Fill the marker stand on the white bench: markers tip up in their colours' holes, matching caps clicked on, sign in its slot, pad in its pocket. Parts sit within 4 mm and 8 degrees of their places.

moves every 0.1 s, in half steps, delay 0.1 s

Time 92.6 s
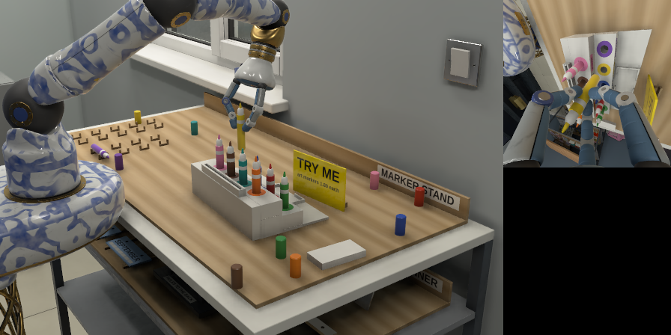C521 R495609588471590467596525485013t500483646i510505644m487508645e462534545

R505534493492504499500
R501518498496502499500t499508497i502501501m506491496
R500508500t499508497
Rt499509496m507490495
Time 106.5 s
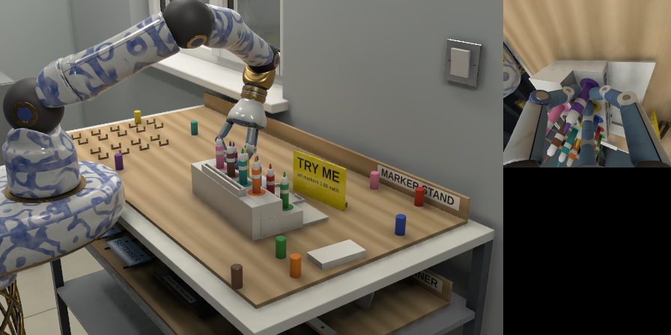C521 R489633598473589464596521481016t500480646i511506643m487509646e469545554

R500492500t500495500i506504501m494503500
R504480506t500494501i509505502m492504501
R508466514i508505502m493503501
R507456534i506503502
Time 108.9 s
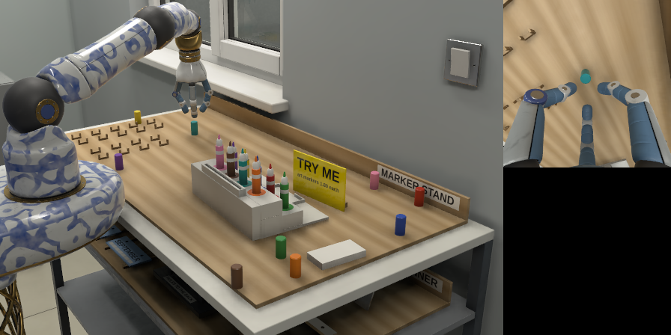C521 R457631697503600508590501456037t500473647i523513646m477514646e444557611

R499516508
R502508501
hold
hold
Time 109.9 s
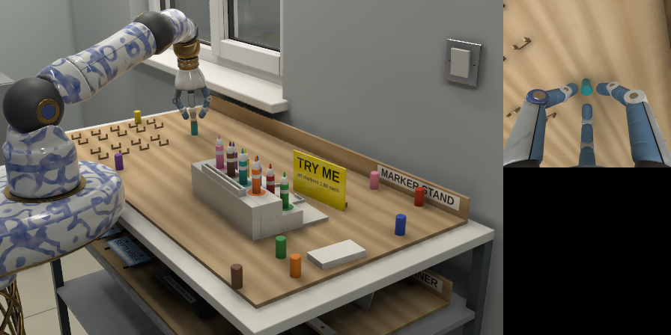C521 R456636699504599510590501456031t500477647i521512647m479512647e443560613

R500524500t500505500i496498500m504498500
R500514500t500505500i496497500m504498500
R500506500t500505500i496497500m504498500
Rt500505500i496497500m504498500
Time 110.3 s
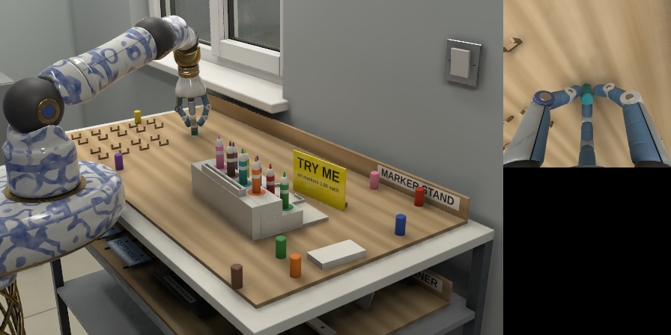C521 R456641700504599510589501455021t500483647i517510647m483510647e443563614

Rt500501500i495498500m502499500
Rt500507496i491495495m509495495
Rt500514492i483490489m517490489
Rt500520488i477487483m524486483
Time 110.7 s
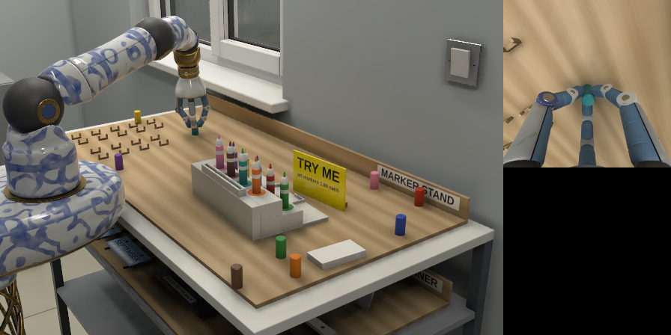C521 R456642700504599510589501455016t500486647i514508647m485509647e443563614

Rt500518490m523486485
Ri477488485m522487485
R501488498
R500472494
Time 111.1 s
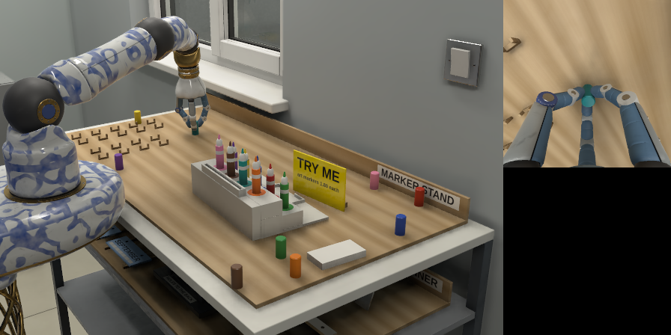C521 R456642700504599510589501455013t500487646i513507646m486508646e443563614

R505460476
R510452455
R517452430
R520454411497500501500e533426423
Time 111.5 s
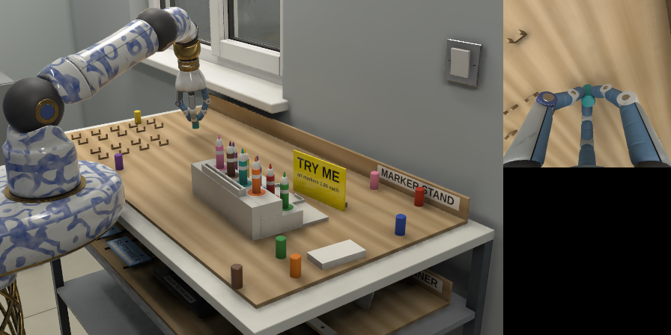C521 R457634695504599510589501455013t500487646i513507646m486508646e447556609

R523458402e527426416
R525462398
R525466398
R525468398
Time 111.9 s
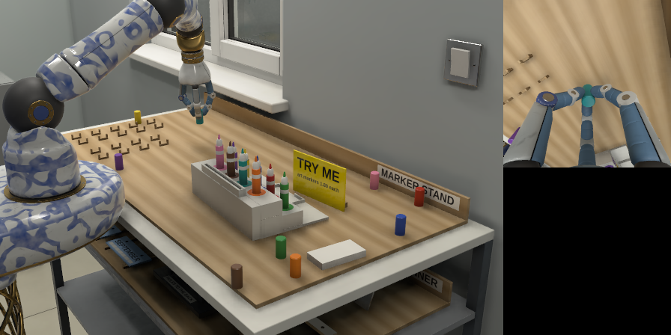C521 R463625676504599510589500455013t500487646i513507646m486508646e453540591

R525470398497500501500
R525470398495500502500
R525472398
R527472399
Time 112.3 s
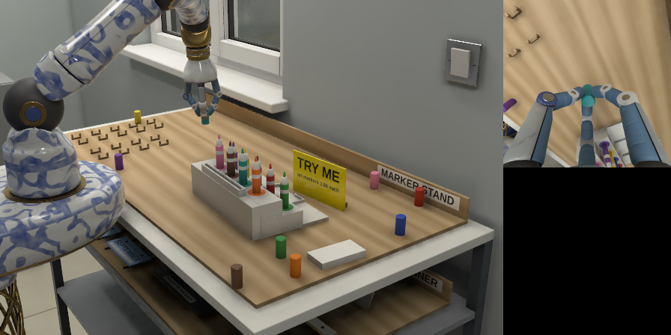C521 R468619654504600509589500455013t500487646i513507646m486508646e454529572

R527472399
R525472398i477489485m523487485
R525474398497500501500
R527474399
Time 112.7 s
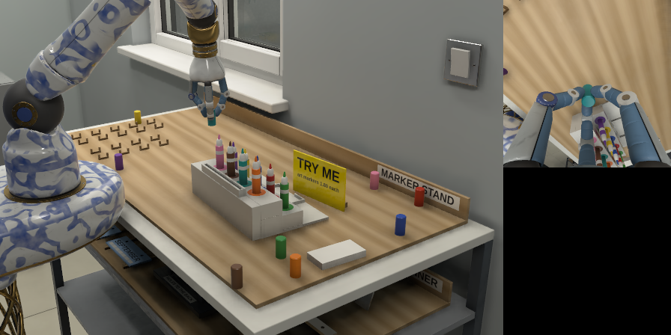C521 R474612630504600509589500455013t500487646i513507646m486508646e449520549

R527474399497498503500
R525472398
R527474399497500501500e460480436
R525474398
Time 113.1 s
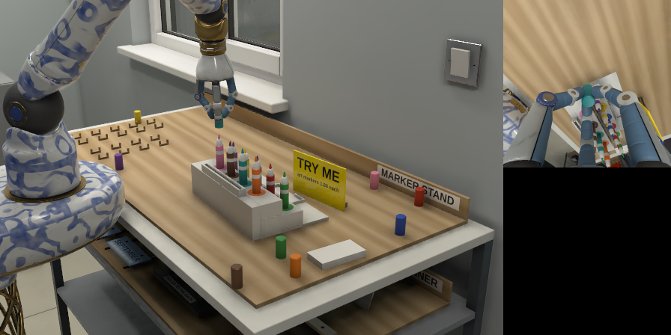C521 R480607611503600508590501456013t500487646i513507646m486508646e444517537

R526476401497500501500
R526478401
R527478399497500501500
R525480398
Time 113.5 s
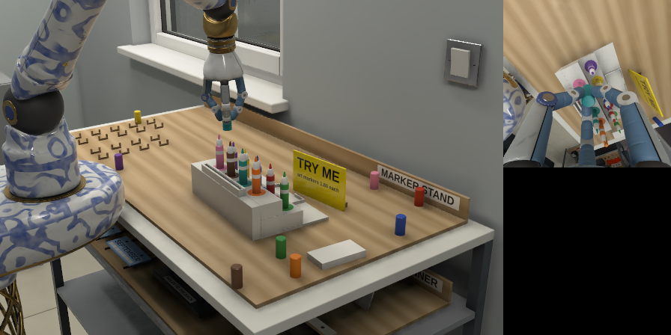C521 R485602590503600507590501456013t500487646i513507646m486508646e436514524

R525484398497500501500
R525490403e475508459
R521500425e482508472
R512510449
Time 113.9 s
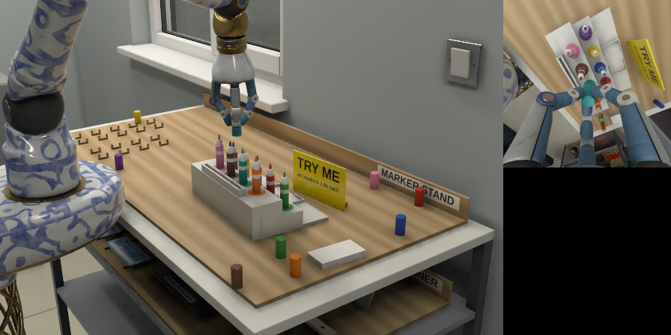C521 R491598568503600507590501456013t500487646i513507646m486508646e429516512

R507512475
R503510492
R500506500
hold
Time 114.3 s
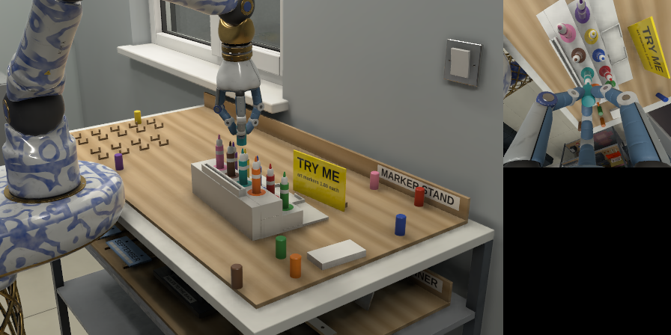C521 R493600561502600506590501456013t500487646i513507646m486508646e428517509

R500500500
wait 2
R502508501
R502518501
R502524501502500501500
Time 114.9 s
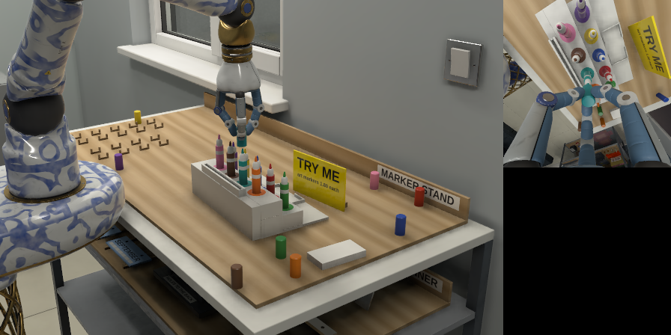C521 R493601561502600506590500456013t500487646i513507646m486508646e429518509

R500526500
R500526500
R500524500
R500522500t500517491i477490485m523488485
